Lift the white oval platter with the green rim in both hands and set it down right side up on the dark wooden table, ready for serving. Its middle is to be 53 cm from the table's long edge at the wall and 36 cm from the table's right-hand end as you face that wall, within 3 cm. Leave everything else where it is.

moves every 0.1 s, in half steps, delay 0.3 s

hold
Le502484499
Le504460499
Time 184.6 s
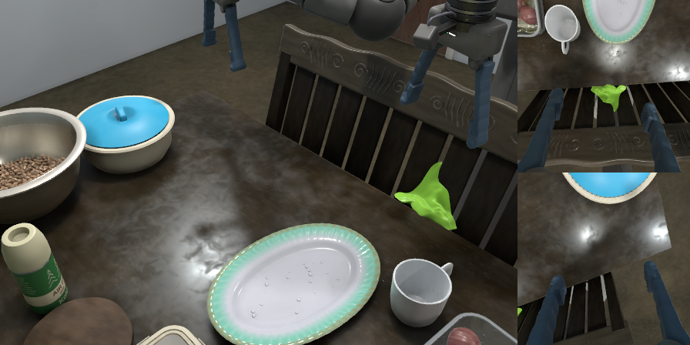C539 R481618493500600500450500587124e552581459 L571607410500600500450500587124e647553377

Le506438500
Le505426503
Le505424506
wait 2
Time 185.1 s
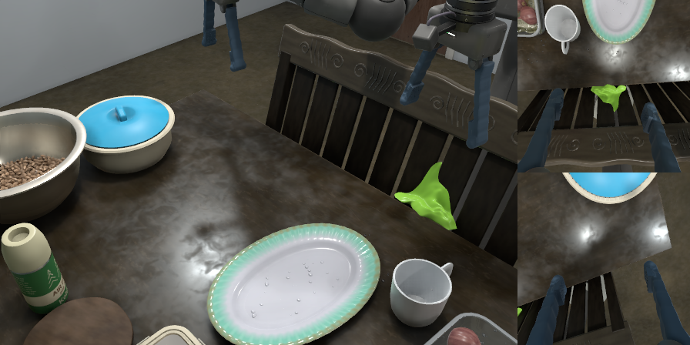C539 R481618493500600500450500587124e552581459 L571607411500600500450500587124e647548377

hold
hold
hold
hold
Re504474489
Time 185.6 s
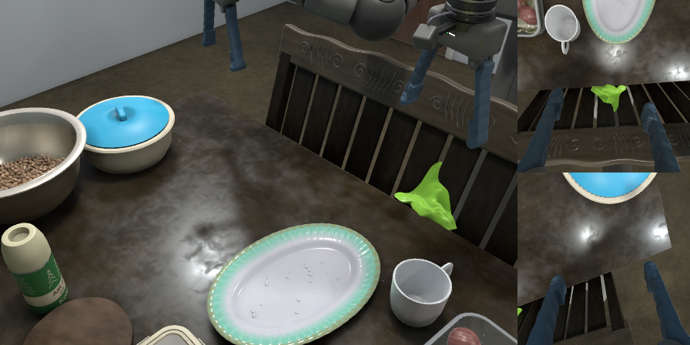C539 R481618493500600500450500587124e552581459 L571607410500600500450500587124e648539378

Re507446478
Re511420470
Re511408470
Re509400474
Re509394479
Re507388486
Re503384495
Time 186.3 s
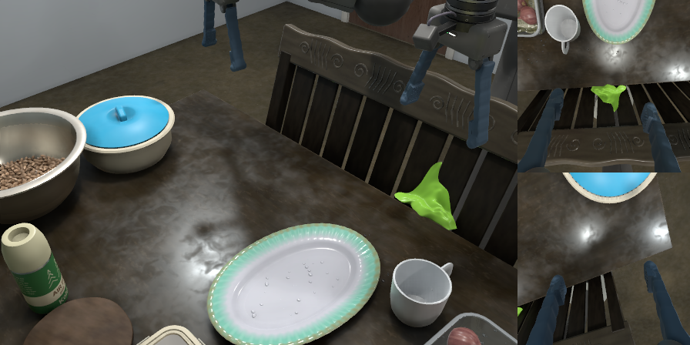C539 R481618493500600500450500587124e553571455 L571607410500600500450500587124e648539378

Re501384504
Re498382513
Re496382522
Re495396525
hold
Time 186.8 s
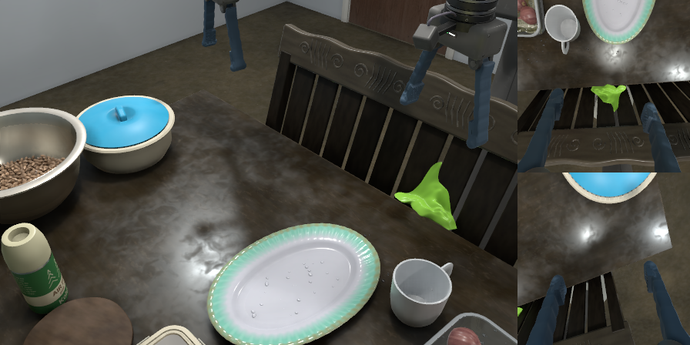C539 R481618493500600500450500587124e553549452 L571607410500600500450500587124e648539378

hold
hold
hold
hold
R500500476497500500460 L496500495501494504460
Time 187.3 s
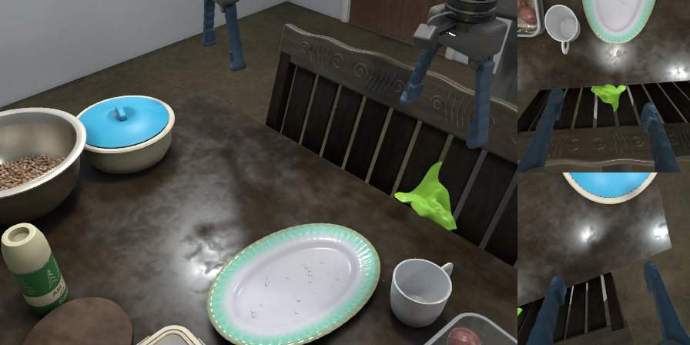C539 R481618493500600500450500587124e553531456 L571607410500600500450500587124e648539378

R504502449492498499460 L491502489502486506460
R506506413486498499460e521496487 L486508481505478512460
R508510387483496499500e525498486 L482514476507470515460
R508514369480496499500 L479522473507466518460
R508518363479496497460 L479528470507466518460
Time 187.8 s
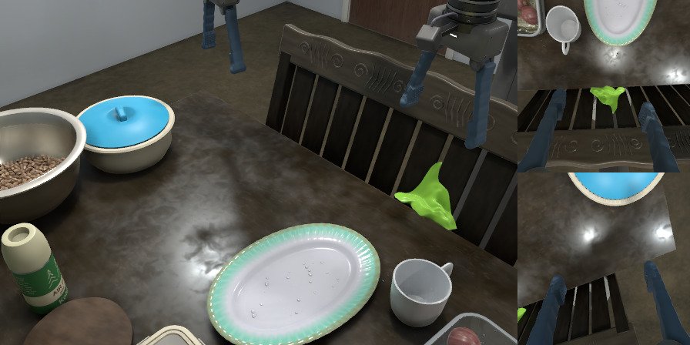C539 R481618489500600498450502587124e553531456 L570607409498600501447498584106e649539377

R508524363477496498460 L479534470507466518467
R508528363477498498460 L481540469507464518500
R508532363477496498460e517526486 L482544470506464519500
R508536363477496498460e512528487 L482550470506464519500
R507538364477496498480e508530491 L482556470506464519500
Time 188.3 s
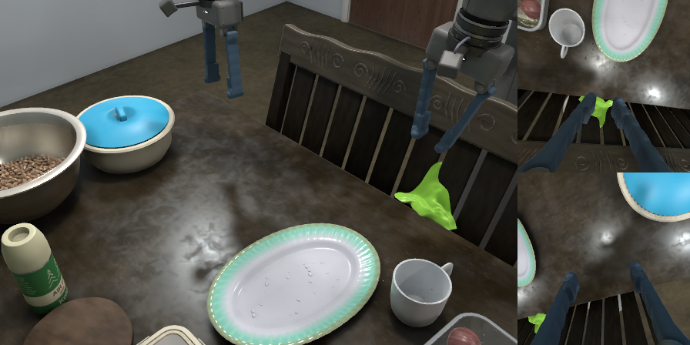C539 R483621463502599484448514584077e558533452 L566612404486599504430487570024e654544374

R508542366477496498500 L482560470507464518500
R508546369477496498500 L482564470509464519500
R508550369476496500500 L482568470507462520500
R509554373476498500500 L481572472507462520500
R509556376475498498500 L479576473507460520500
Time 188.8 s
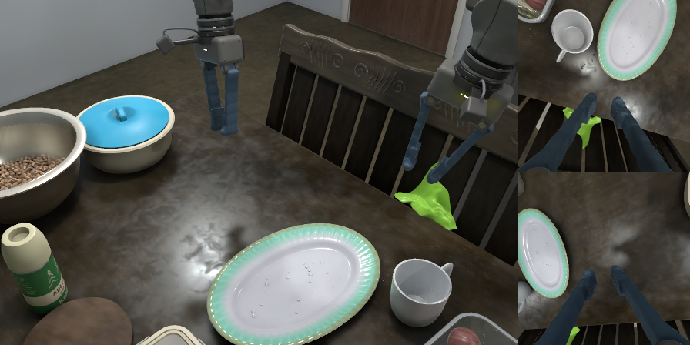C539 R484629435504595470446527580024e561539450 L563623398473596503417475549024e659552371

R508558382475496498500 L478576474508460522500
R507560388473496499500e479552510 L476576476508458522500e517558501
R507560398473496499500 L475576477508458522500
R505560411473498499500 L473574481507460520500
R504558425480498499500 L473570484504470517500
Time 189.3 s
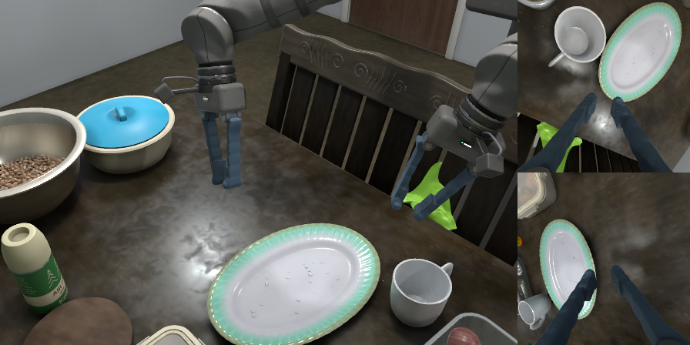C539 R486640410506589456444540573024e559550449 L559638392460592499411461523024e664564369

R503552439487500501500 L474562488502480511500
R501538462493500501500 L481542493
L489522496
hold
hold
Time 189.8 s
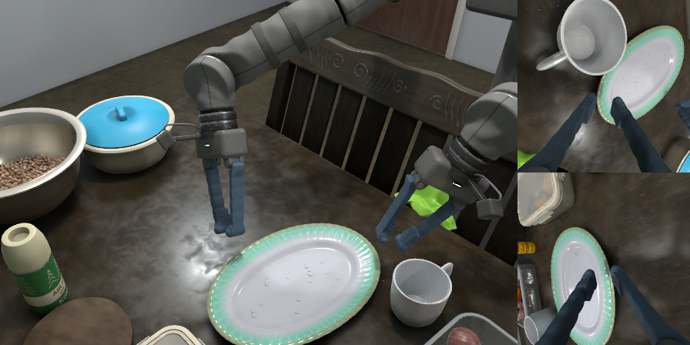C539 R487651395508583445444550566024e554561452 L554651389451587493413451503024e664576371

hold
hold
R502516487 L490518498
R503532476 L482536497
R504546470 L473548497501498502500
R504546470 L472548495
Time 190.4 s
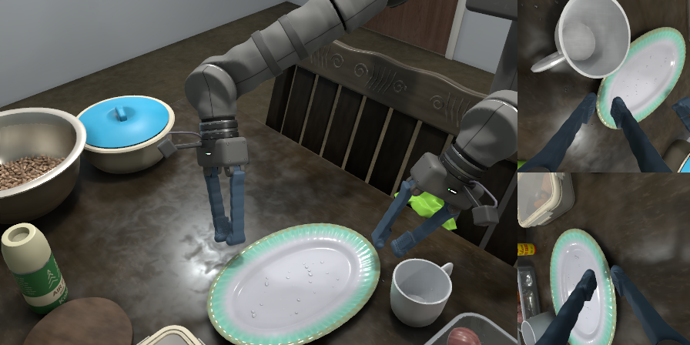C539 R487653392508582443443551565024e554563453 L552653388450586492413450501024e663578372

R503540473498500501500 L476540497
R503530479 L482532497500500500500
R502518487
R502508493
L499504498
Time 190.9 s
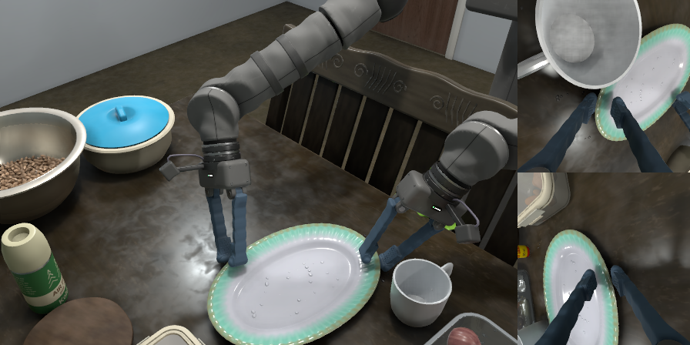C539 R488661387508582443443551565024e551571456 L547662388450586492414450500024e659583376

R499502498500500500476 L500502500500500500476
L500500500
hold
hold
hold
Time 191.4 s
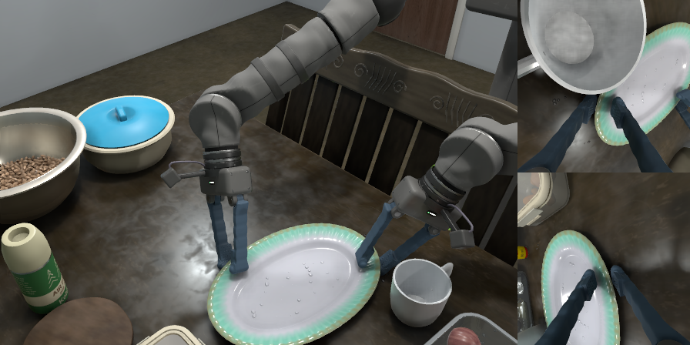C539 R489663385508582443443551565024e550573457 L547664387450586492413450500024e658585377

hold
hold
R501502502
R501500502 L500500500
R501490502 L500490500
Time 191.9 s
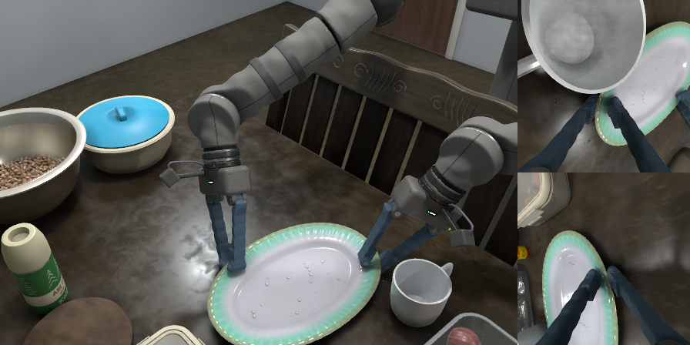C539 R488663385508581442443552564014e550574457 L547664388450586492414450500015e658585377

R500476500 L500476500
R500456500 L499456498e494466490
R500438500 L499440498
R502428499 L499432498
R502430499 L499432498
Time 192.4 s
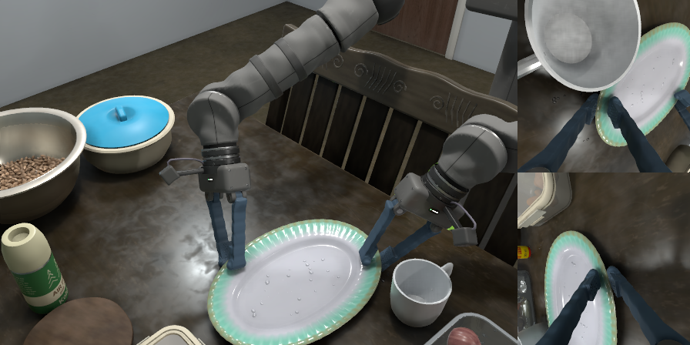C539 R488661386508581442443552564012e550572457 L547661387449585492414449501014e659584376

R502450499 L500450500
R502470499
hold
hold
hold
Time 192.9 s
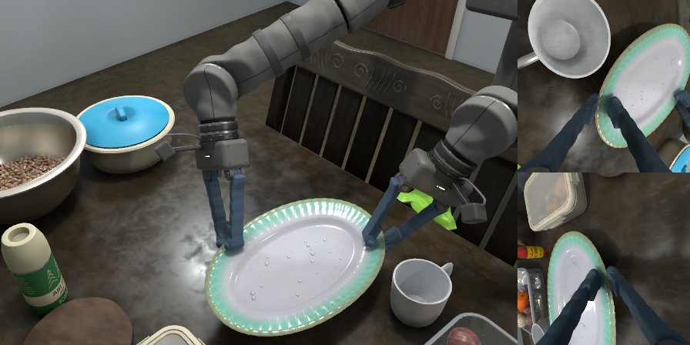C539 R488649386508581443443551565011e554564453 L547650388449586493414449500013e660577374

hold
R494494524501504502500 L490494516497502497500
R485490550501506502500 L483490536497506497500
R473486585501510502500e505460493 L471486565497508497500
R465486610501512502500 L463484585497510497500
R460486628501514502500 L456484602497512497500
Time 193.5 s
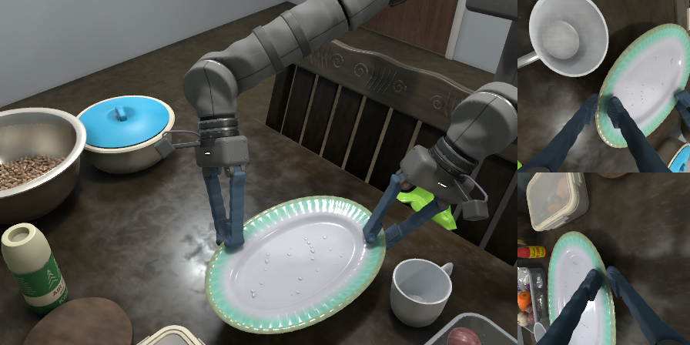C539 R488648386508581443444551565011e554562452 L547649388449585493414448500013e660576373

R458488635501514502500 L454486609497512497500e428490539
R456490639504514502500 L452490610497512497500e425490544
R456494639504514502500 L451494611497512497500
R457498640504514502500 L452498613497514497500
R457502640503514503500 L451502611497514497500
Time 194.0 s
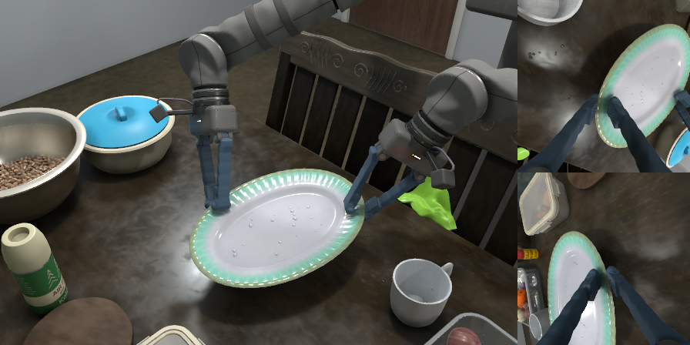C539 R482646404505581441448552568011e553555453 L541646402448585496415448506013e651576378

R459506639501514502500e455488534 L452506610497514497500
R460514638501516502500e452494539 L453514607497516497500
R462526636503518500500e452504542 L453526602497518497500
R465540631504520502500e456518541 L454538593497520497500
R474556610504520502500e464532534 L462554575497518497500
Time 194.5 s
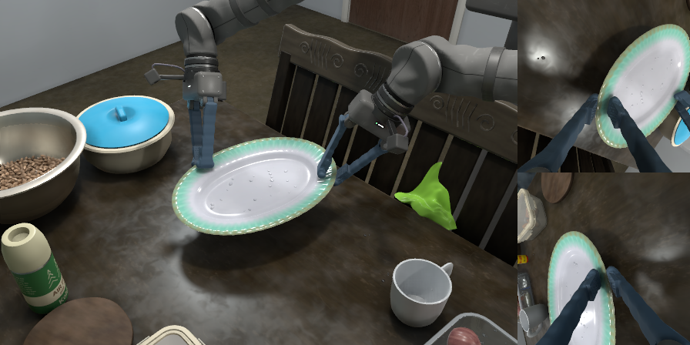C539 R472645435499581441455552573011e545551458 L530645426448585502416448515013e637577388

R483566584504516502500 L471566555497516497500
R489568552 L482568534
R495564528501506502500 L490564519
R499552511 L495552510
R500538503 L498538504
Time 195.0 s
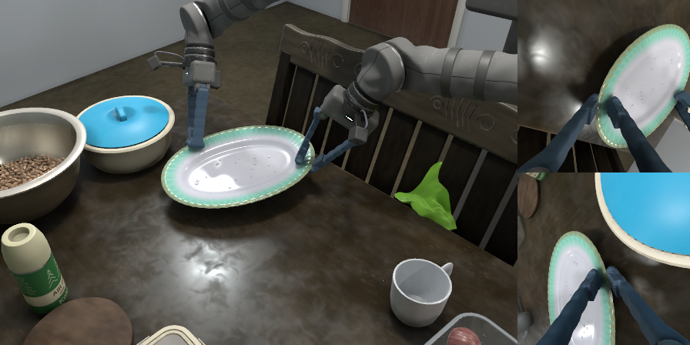C539 R465653459492581442465552578011e535555467 L522653443449586508418449525013e628582400

R501524502 L498524501
hold
hold
R502508499
hold
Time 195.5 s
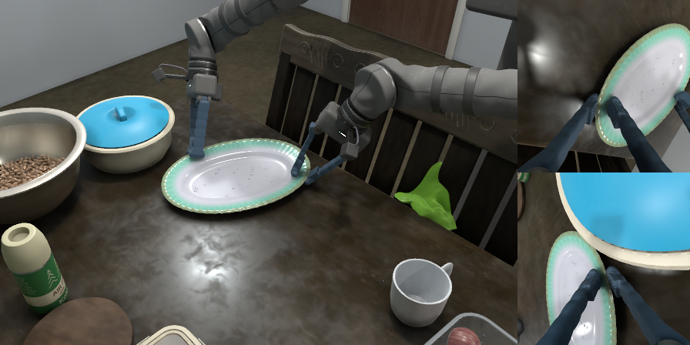C539 R465662463490580441467553578011e533562470 L521663446448585508419448527013e627588404

hold
R502506499508500501514 L498504501499500496512
hold
hold
R503506497506500500500 L500502500
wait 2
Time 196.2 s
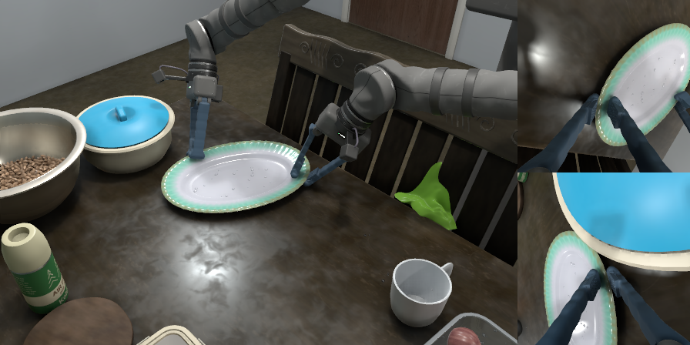C539 R465663463489580441467553578012e533563470 L521663446448585508419448527013e627588404

R500496503 L504494499
R501486510 L509484498
R504466520 L517464496e508474472
R505446530 L524444495e511462461
R506424534500500500540 L530424495500502500540
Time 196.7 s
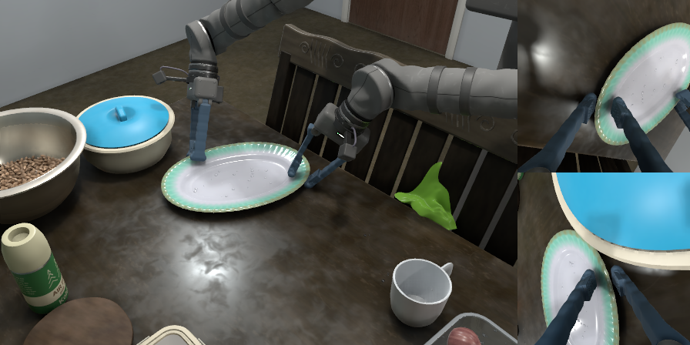C539 R465663463489582443467551579026e534563469 L521664446450586508418450527026e626588405

R507410536500500500540 L532406494500500500540
R506398532500500500540 L529394496500500500540
R505392527500500500540e503414503 L526388496500500500540
R503396521499498498540 L520396499500500500540
R503408516499498498540 L514406498502500499540
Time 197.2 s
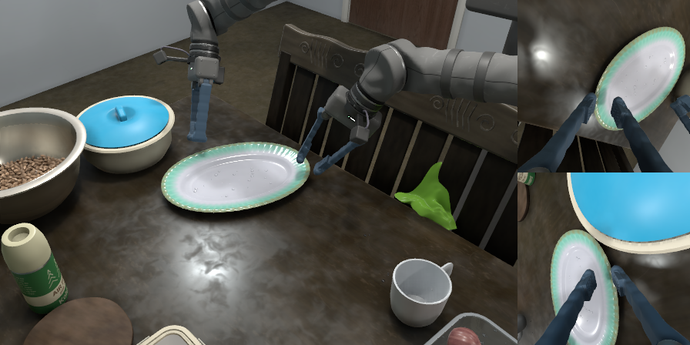C539 R466652468489582444467550580026e534554469 L525652445450586508418450527026e629581398

R504432510500498497540 L509432498500500497540
R501460504502500499540 L504458499499502498540
R501482502500500500527 L501482502500502500540
R500494500500500500500 L500494500500500500520
L500500500
